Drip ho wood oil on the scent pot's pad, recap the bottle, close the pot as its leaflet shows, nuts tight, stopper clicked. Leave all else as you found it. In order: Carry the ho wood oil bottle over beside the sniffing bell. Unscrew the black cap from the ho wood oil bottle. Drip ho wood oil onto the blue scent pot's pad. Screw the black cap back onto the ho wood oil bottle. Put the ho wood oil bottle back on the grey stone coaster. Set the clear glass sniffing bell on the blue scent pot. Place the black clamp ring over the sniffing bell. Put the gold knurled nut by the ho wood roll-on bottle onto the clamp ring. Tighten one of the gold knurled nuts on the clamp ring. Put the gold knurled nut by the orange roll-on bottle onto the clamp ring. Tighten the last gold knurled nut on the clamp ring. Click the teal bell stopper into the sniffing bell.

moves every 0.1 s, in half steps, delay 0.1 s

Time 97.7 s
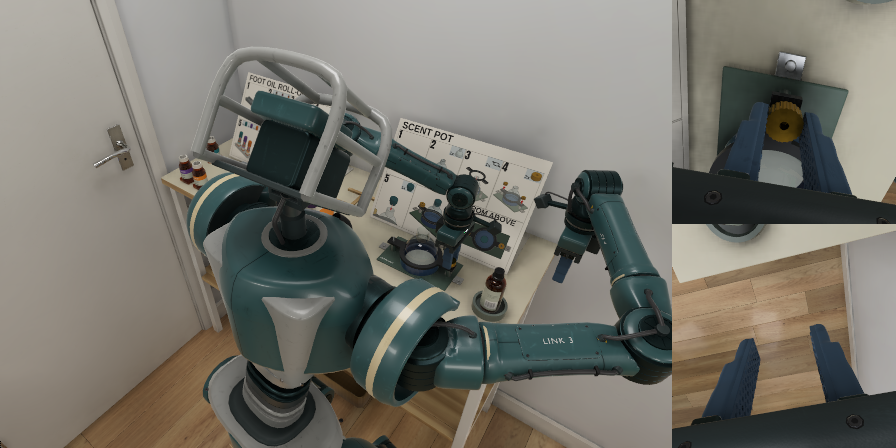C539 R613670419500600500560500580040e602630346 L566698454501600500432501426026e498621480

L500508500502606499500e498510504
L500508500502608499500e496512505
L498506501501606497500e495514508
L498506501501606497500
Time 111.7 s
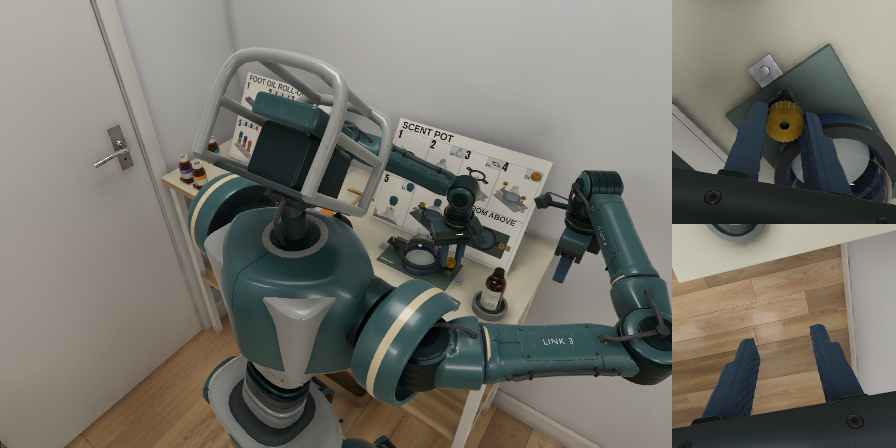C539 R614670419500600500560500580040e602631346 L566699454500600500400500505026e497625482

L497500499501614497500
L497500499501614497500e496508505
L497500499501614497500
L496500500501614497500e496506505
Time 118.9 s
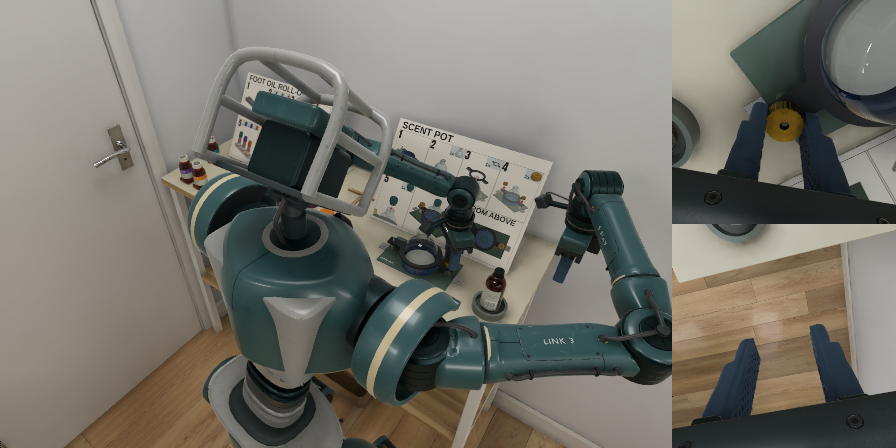C539 R614670419500600500560500580040e602630346 L567699454501600500502500600026e497630483

L495502503502614499500
L495502503503614501500e500504500
L495502503503614501500
L496502505502616499500e498500501
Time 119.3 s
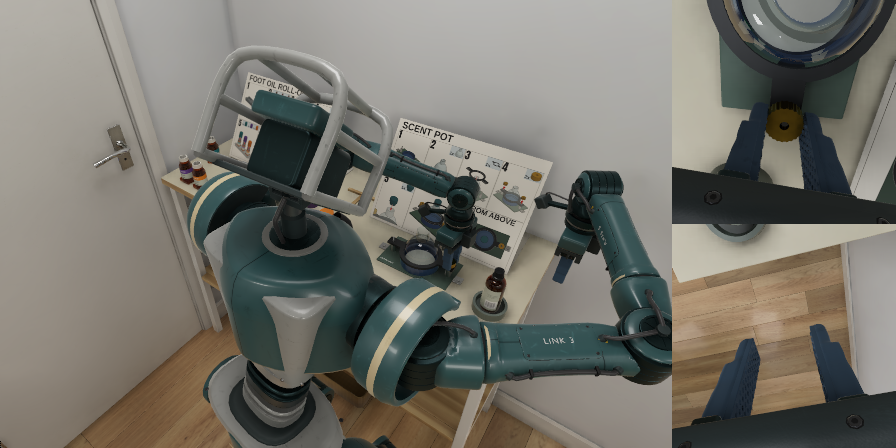C539 R614670419500600500560500580040e602630346 L567699454501600499578500563026e497631483

L496502505503614498500
L496502505503614498500
L496502505502614499500
L499502506501614497500e495500503
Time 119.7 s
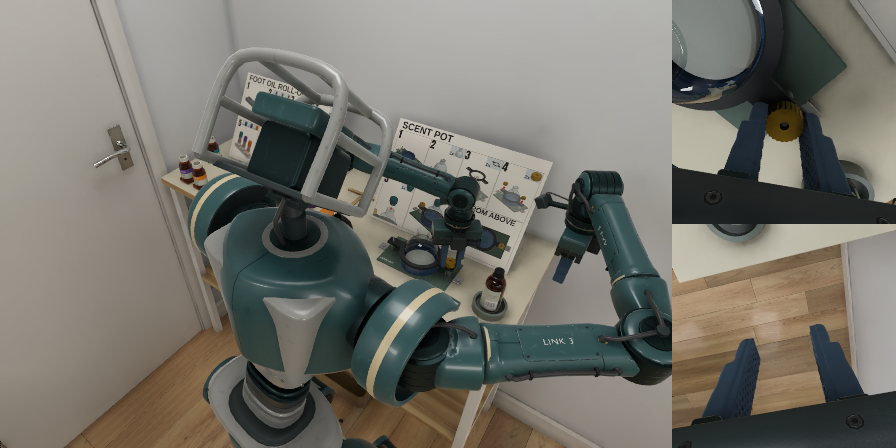C539 R614670419500600500560500580040e602631346 L566699454500600500598500480025e497633483

L499502506502612496500
L499502506502614496500
L499502506501614497500e498506504
L500502504501614497500
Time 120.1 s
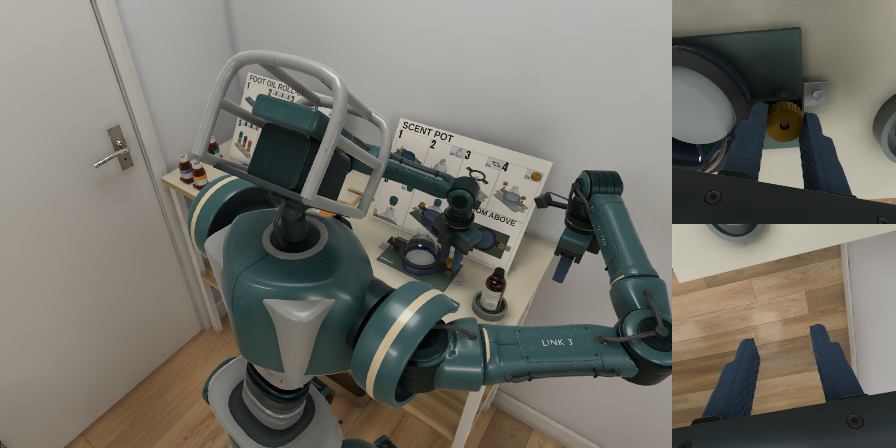C539 R614670419500600500560500580040e602631346 L566699454500600500547500412025e497634483

L500502504501610497500e497500502
L499502503501574497500
L499502503500528500500
L499502503500506500500
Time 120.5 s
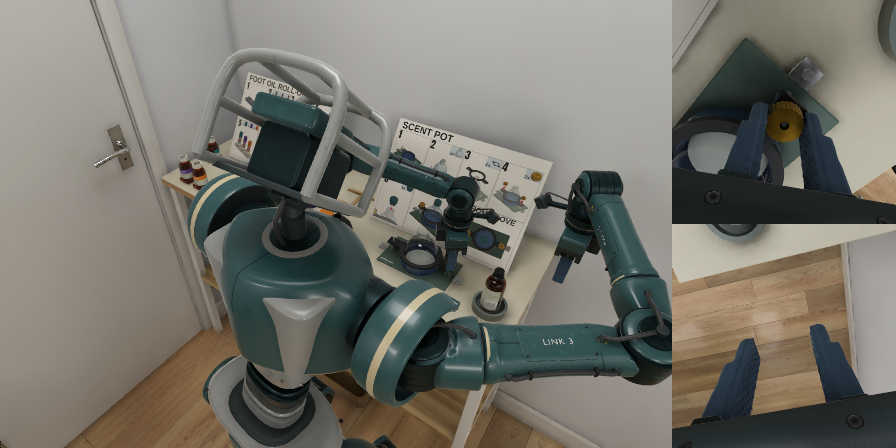C539 R614670419500600500560500580040e602631346 L566699454501600500484500401025e496634483

hold
L499502503500500500510
L499502503500498500508
hold
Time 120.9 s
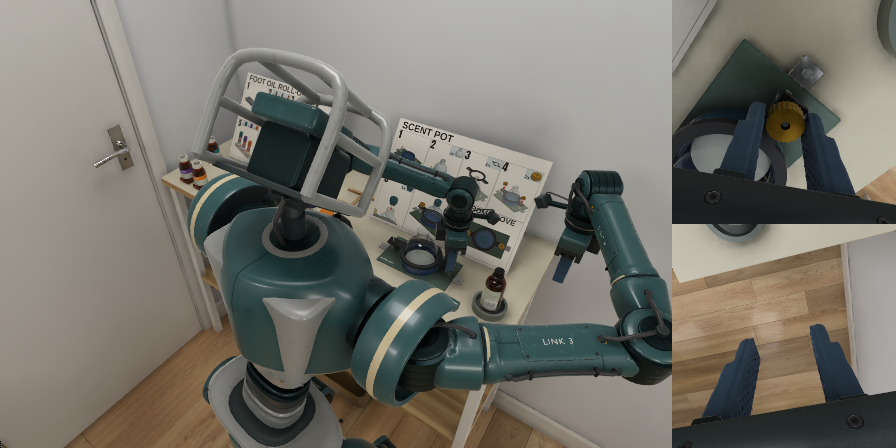C539 R614670419500600500560500580040e602631346 L566699454501600500482500402033e496634484

L502500499500500500500
L502498499500498500500
L500500500500462500500
L500500500500416500500
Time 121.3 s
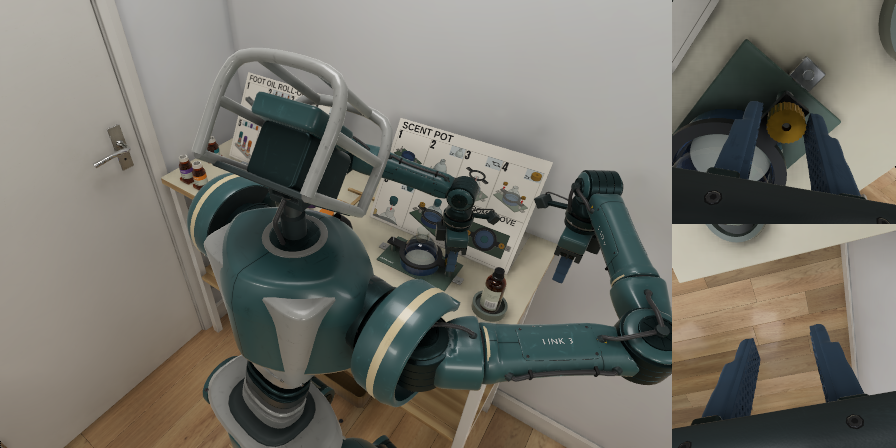C539 R614670419500600500560500580040e602631346 L566699454501600500488500401033e496634483

L499500498498394501500e500496500
L499500498498390501500
L500500500499390503500e503494498
Re500500500 L500500500499390503500
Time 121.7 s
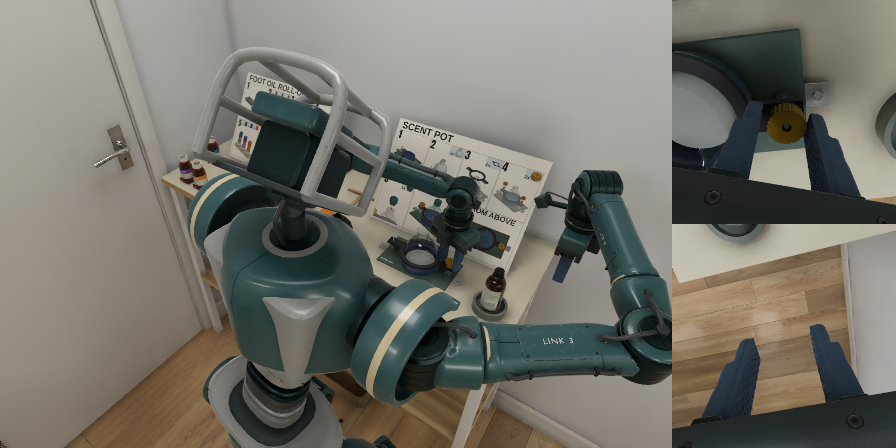C539 R614670419500600500560500580040e602631346 L566699454501600500562499422033e496634484

L500500500500388500500e502492499
L500500500498390501500
L501496502498388501500
L500502500499388503500e501492497
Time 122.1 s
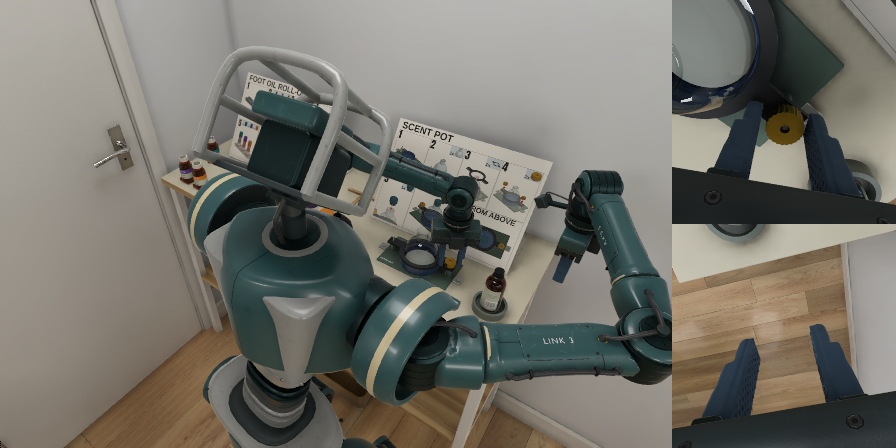C539 R614670419500600500560500580040e602630346 L566699454501600500600499495033e496633484

L500502500499390503500
L500498500498390501500
L500498500498390501500e502492499
L500500500499388503500
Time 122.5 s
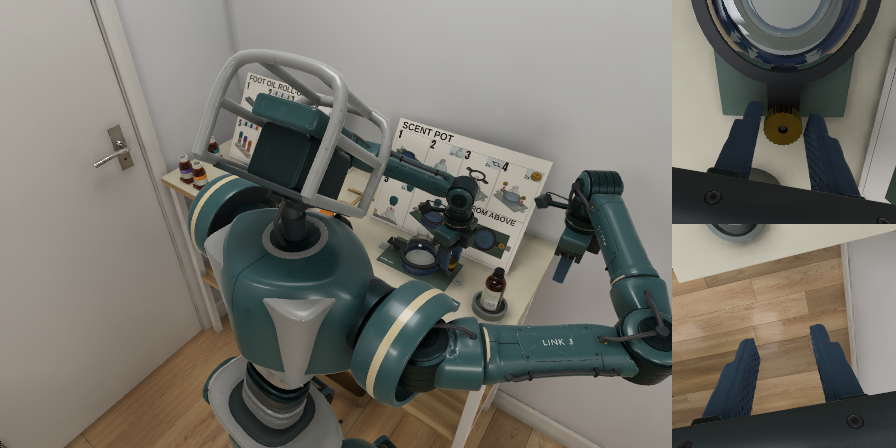C539 R614670419500600500560500580040e602631346 L566699454501600500569500572033e496632483

L500500500499390503500
L500502500500390500500e500496500
L500500500500390500500
L500498500498390501500e499486498
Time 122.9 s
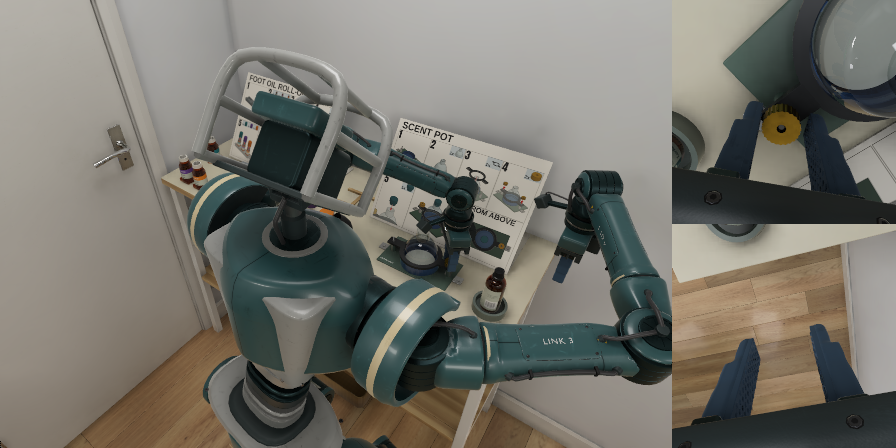C539 R614670419500600500560500580040e602631346 L566699454501600500491500600033e497630483

L500500500498388501500
L500500500498392501483
L500500500498426501500
L500500500
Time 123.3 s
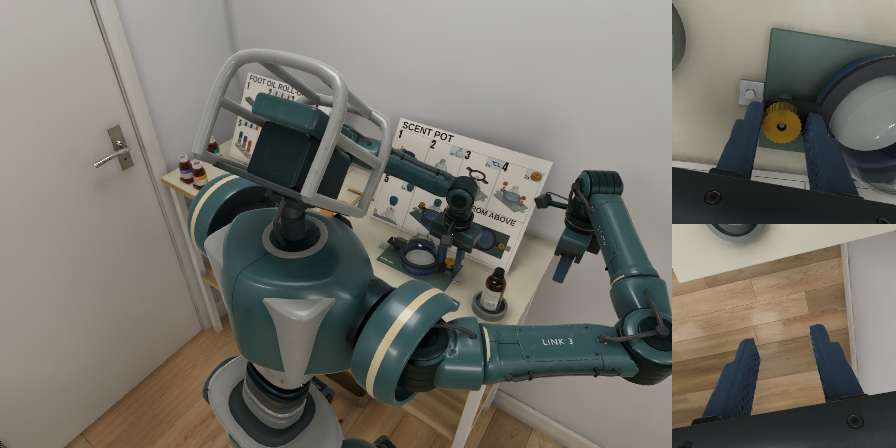C539 R614670419500600500560500580040e602631346 L566699454501600500422501563028e497628483

hold
L499500503500502500500
L499500503500540500500e500498500
L499500503502586499500
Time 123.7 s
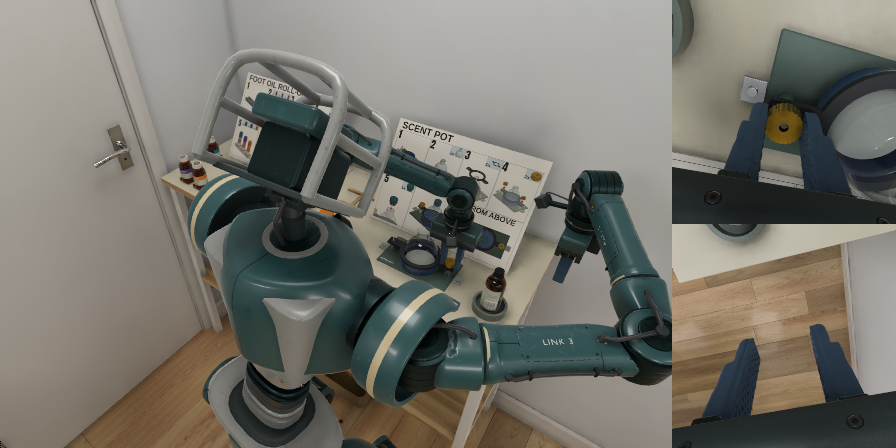C539 R614670419500600500560500580040e602631346 L566699454501600500422501562025e497629482

L499500503502610499500
L498500504502616499500e497504502
L498500504501614497500
L499500503501614497500
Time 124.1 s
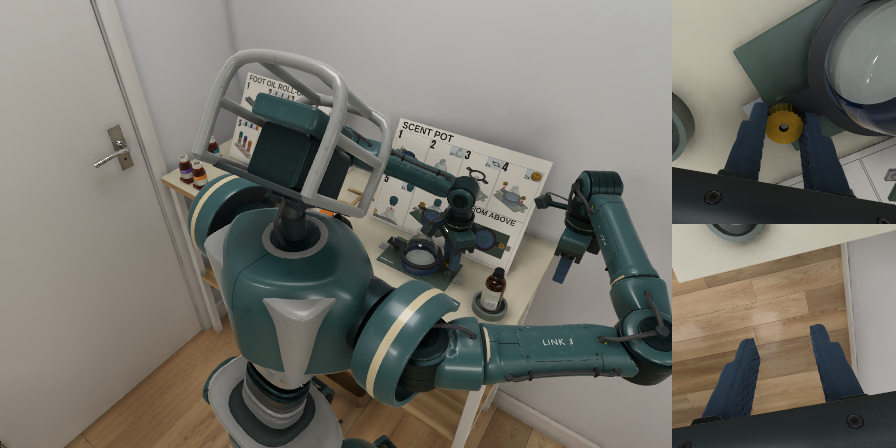C539 R614671419500600500560500580040e602631346 L566699454500600500493500600025e497630482

L499500503501614497500e499506503
L499500503502614496500
L498500504502614496500
L498500504502614499500e498504501
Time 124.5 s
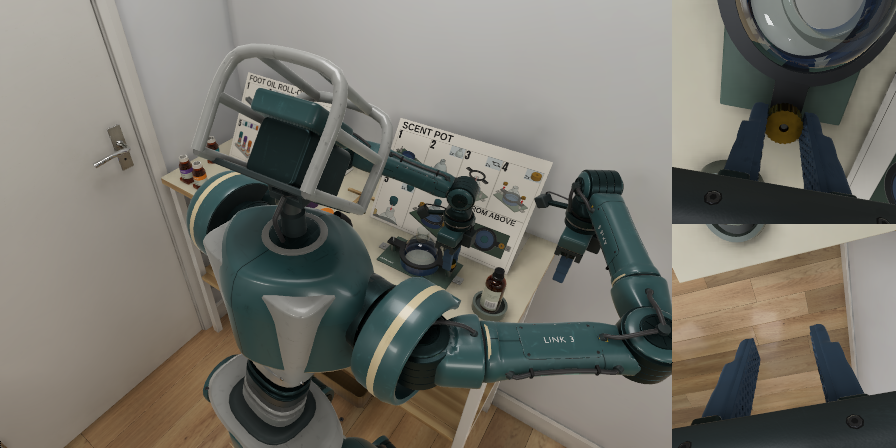C539 R614670419500600500560500580040e602630346 L566699454501600499572500569025e497631483

L497500502503612498500
L497500502503616498500e497500502
L497500502503616498500
L497500502502614496500
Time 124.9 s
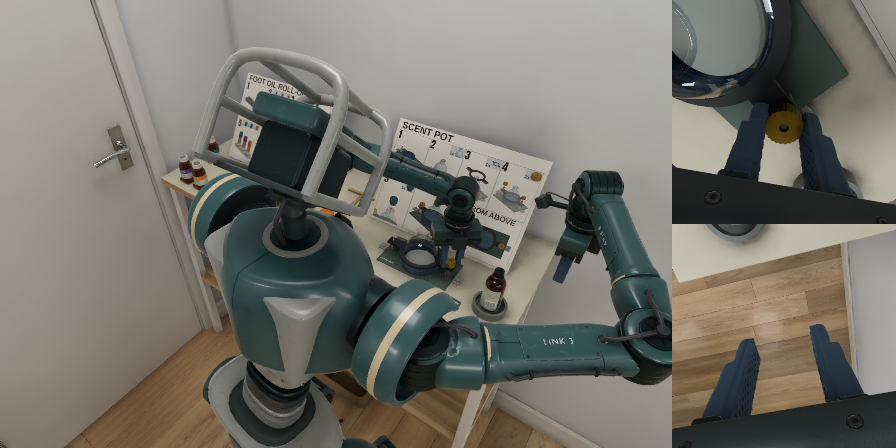C539 R614670419500600500560500580040e602631346 L566699454500600499599500489025e497633483

L497500502501616497500e498504504
L497500502502616499500
L497500502502618499500
L496502500501614497500e498502504
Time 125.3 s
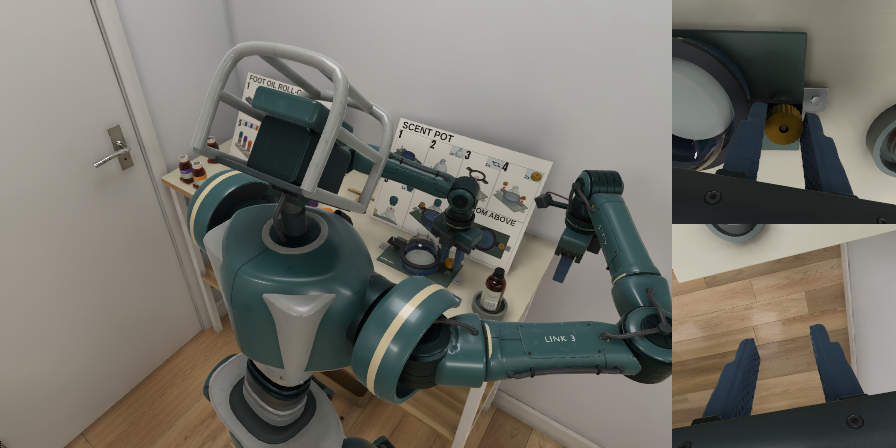C539 R614670419500600500560500580040e602629346 L567699454500600500556500417027e497634483

L497502502501578497500
L498500504500532500500
hold
L499500503500502500500
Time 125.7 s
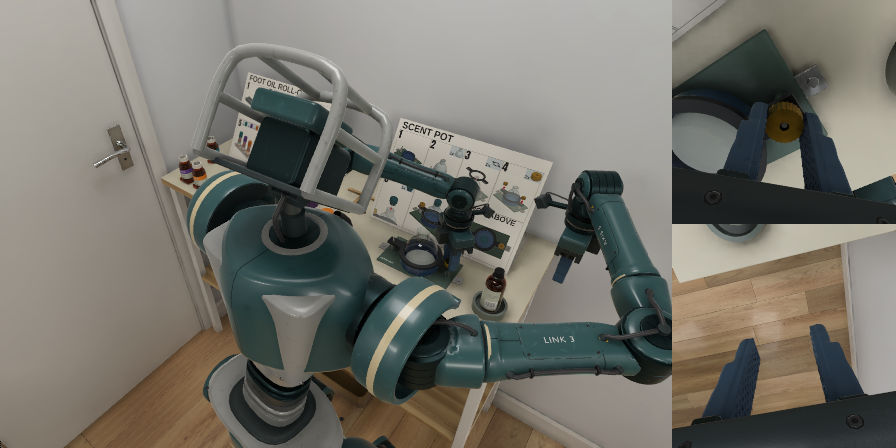C539 R614670419500600500560500580040e602630346 L566699454500600500514500401026e496634483

L499500503500504500500
L499500503500528500500
L499500503501556497500
L499500503501548497500
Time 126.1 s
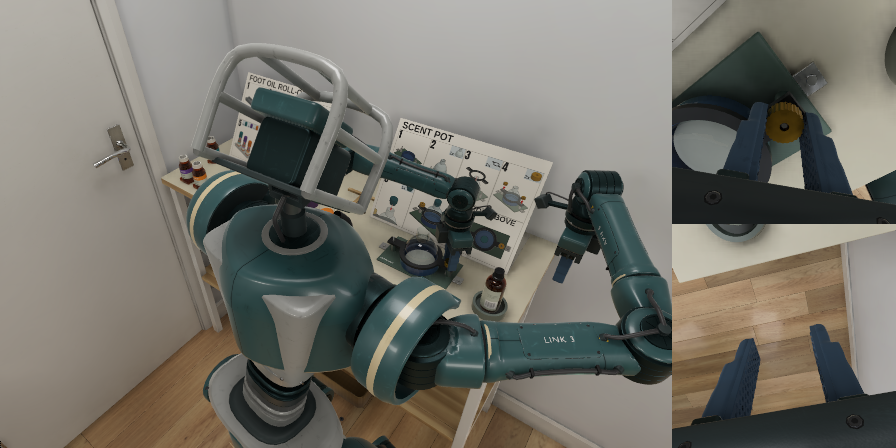C539 R614670419500600500560500580040e602630346 L566699454500600500499500400026e497634483

L499500503500520500500
hold
hold
E505500
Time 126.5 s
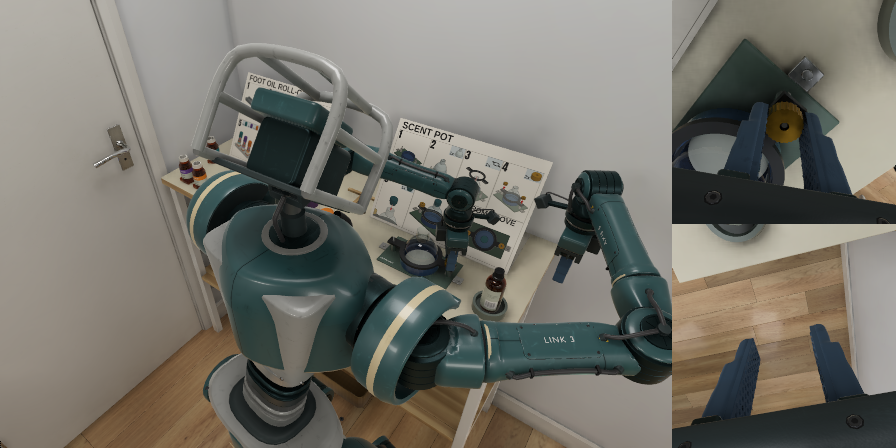C539 R614670419500600500560500580040e602630346 L566699454501600500484500401025e496635483

E527500
E558500
E585500
E595500
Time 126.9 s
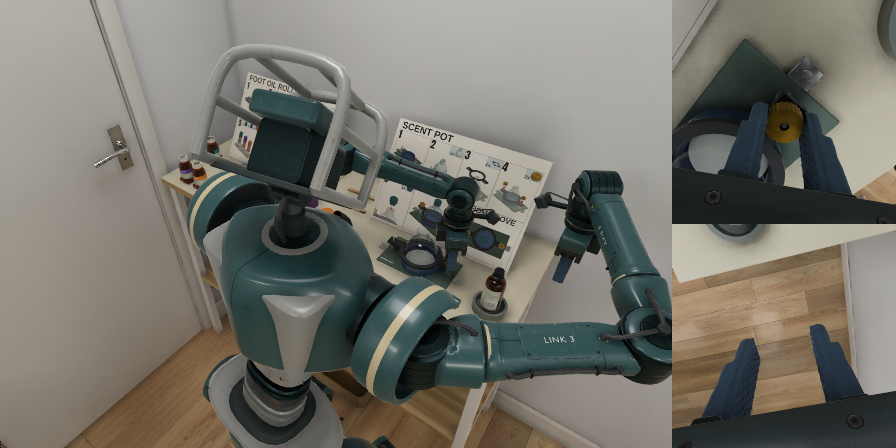C539 R614670419500600500560500580040e602630346 L566699454501600500484500401025e496635483

E583500
E554500
hold
hold
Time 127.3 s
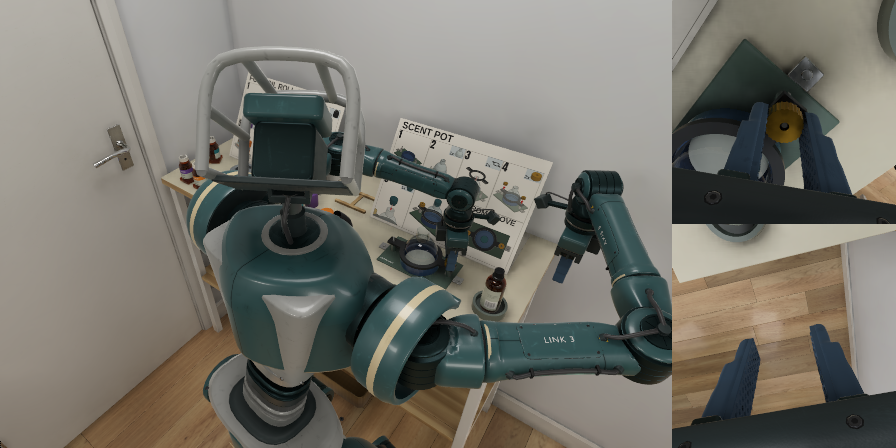C539 R614670419500600500560500580040e602630346 L566699454501600500484500401025e496635483

hold
hold
hold
hold
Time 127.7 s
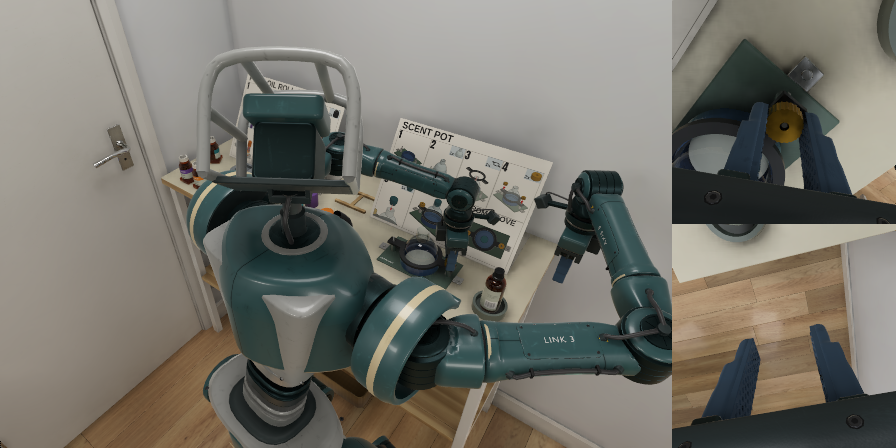C539 R614670419500600500560500580040e602630346 L566699454501600500484500401025e496635483

L500500500
hold
hold
hold
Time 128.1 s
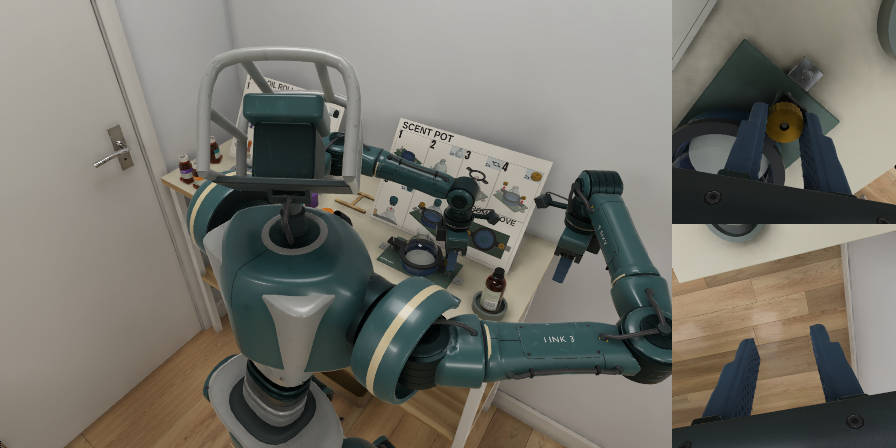C539 R614670419500600500560500580040e602630346 L566699454501600500484500401025e496635483

L500500500500500500511
hold
hold
L500500500
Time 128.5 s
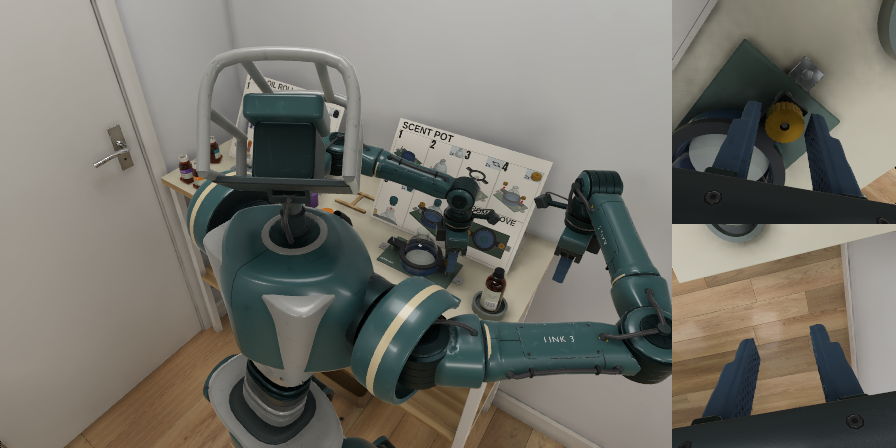C539 R614670419500600500560500580040e602630346 L566699454501600500484500401036e496635483

L500498500
L500466500500494500500
L498424502500484500500
L479404514500470500500
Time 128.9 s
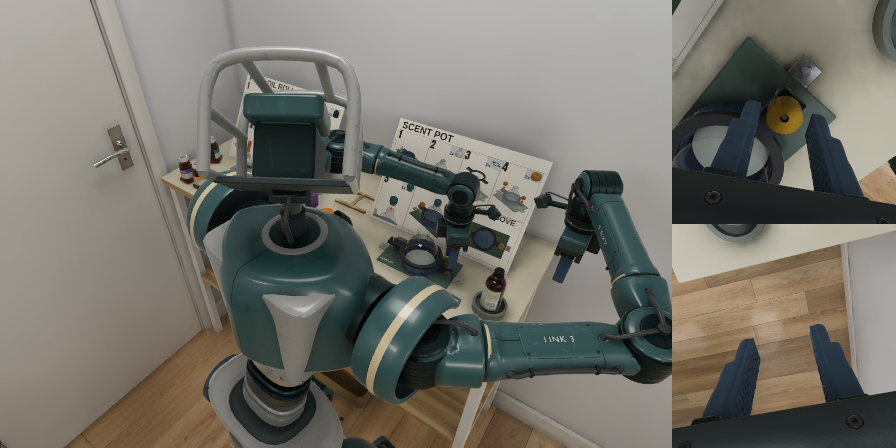C539 R614670419500600500560500580040e602630346 L566694454501600500487500401036e496633484

L454406525498456500500e454446533
L429424543498448500500e429452547
L408448555498446502503e410470555
L398468557498446502500e401480551
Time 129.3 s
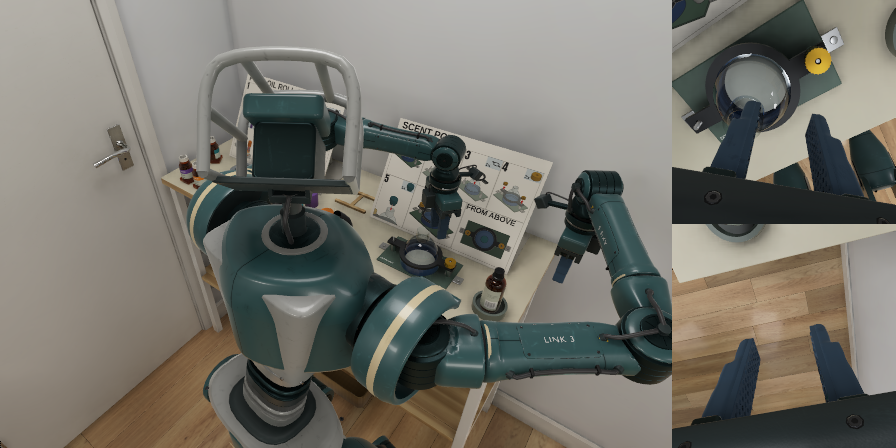C539 R614670419500600500560500580040e602630346 L554676462502600500522500402037e486623491

L396480560498446502500e391486546
L392488562500446502500e386494538
L392492562498448504500e386500528
L392496562498446504500e385502518
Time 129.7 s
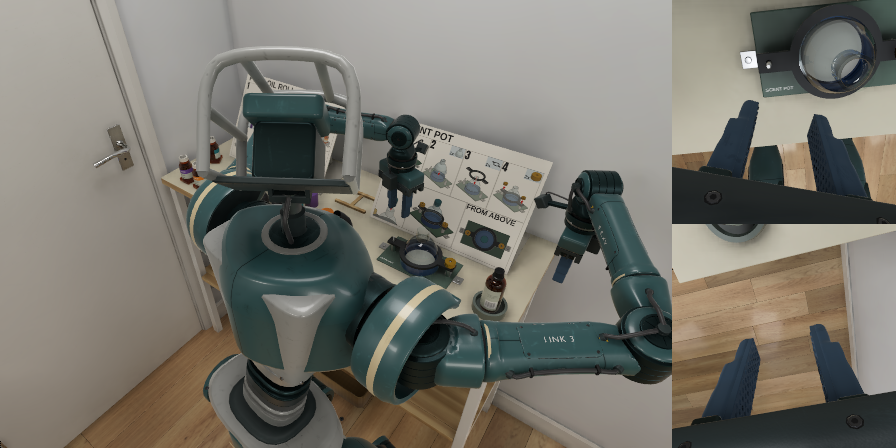C539 R614670419500600500560500580040e602630346 L531671476502600500559499419039e462619501

L392500564500446502500e378510511
L392502562500448502500e382512500
L394504562498446502500e385514490
L394508562498446502500e390520482
